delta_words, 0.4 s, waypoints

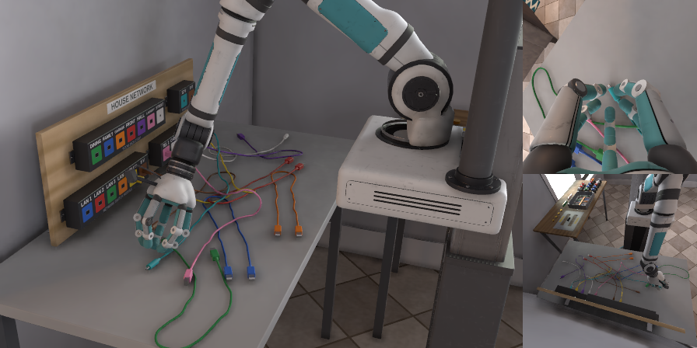R -206 656 1073, -29 82 -49, 43 57 70, 30, tips 0 -23 147, 22 -7 146, 14 19 147, -14 19 147, -22 -7 146. Base. Camera 707, 1 41 91, 100 -3 0

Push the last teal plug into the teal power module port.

R left 3 down 27 near 3 ccw 3 open 1t500500500i500500500m499500499r500500500l500500500 B500500500
